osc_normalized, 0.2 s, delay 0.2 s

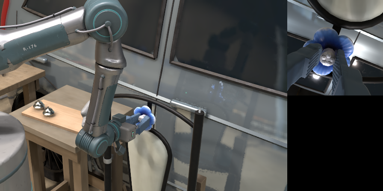R 386 -418 909, 90 -40 -15, 40 92 -5, 23. Base. Camera -802 -616 1623, 88 14 -46, 17 -99 3

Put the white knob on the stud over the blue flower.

[0.003, 0.007, 0.000, -0.086, 0.030, 0.015, 0.17, 0.000, 0.000, 0.000]
